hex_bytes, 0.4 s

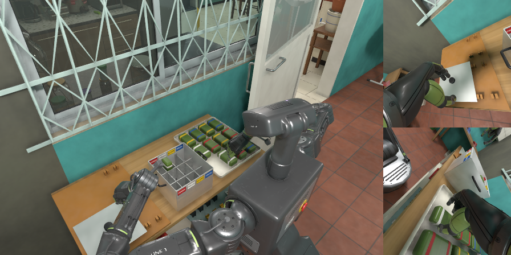R 218 1026 1039, -18 96 21, -76 0 -64, 38, tips 14 11 124, 15 84 125, 6 44 74, -10 40 66, -21 39 59. L -239 870 639, -1 100 1, 88 2 -47, 50, tips 15 -14 124, 24 -79 125, 7 -79 125, -10 -40 66, -22 -39 60. Base. Camera 1089, 0 62 78, 100 1 0

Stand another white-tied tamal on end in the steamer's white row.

81A7FD87B8088157DF9AA8008008008008008008008008008008008008008008008008008008008008007BF800800800800800800800800800800800800800800800800800800
